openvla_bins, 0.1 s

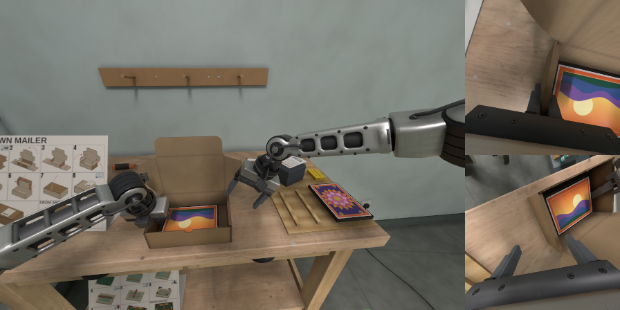R 31 136 504, -44 75 50, -89 -44 -13, 88. L -237 213 514, -3 66 75, 100 -4 8, 9. Base. Camera 1329, 0 -88 -47

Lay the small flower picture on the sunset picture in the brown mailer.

142 125 129 131 125 149 201 128 128 128 128 128 128 10 128 128 128
